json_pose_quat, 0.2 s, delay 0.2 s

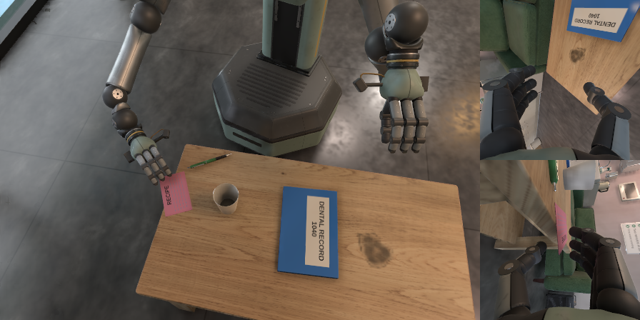R 689 -45 3, 43 89 -16, 12 12 99, 37, tips 0 -31 145, 23 23 147, 0 23 147, -23 23 147. L 461 479 268, 63 34 -70, -61 -33 -72, 77, tips 0 49 145, 23 -46 147, 0 -46 147, -23 -46 147. Camera 961 411 874, -43 -28 -86, -49 87 -4
{"right": {"position": [0.689, -0.045, 0.003], "rotation": [0.126, 0.189, 0.738, 0.636], "gripper": 0.037, "thumb": [0.000, -0.031, 0.145], "index": [0.023, 0.023, 0.147], "middle": [0.000, 0.023, 0.147], "ring": [-0.023, 0.023, 0.147]}, "left": {"position": [0.461, 0.479, 0.268], "rotation": [0.334, -0.791, 0.471, -0.202], "gripper": 0.077, "thumb": [0.000, 0.049, 0.145], "index": [0.023, -0.046, 0.147], "middle": [0.000, -0.046, 0.147], "ring": [-0.023, -0.046, 0.147]}}

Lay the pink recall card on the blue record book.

{"right": {"position": [0.690, -0.042, 0.004], "rotation": [0.126, 0.189, 0.739, 0.635], "gripper": 0.028, "thumb": [0.000, -0.024, 0.145], "index": [0.023, 0.021, 0.146], "middle": [0.000, 0.021, 0.146], "ring": [-0.023, 0.021, 0.146]}, "left": {"thumb": [0.000, 0.048, 0.145], "index": [0.023, -0.047, 0.147], "middle": [0.000, -0.047, 0.147]}}
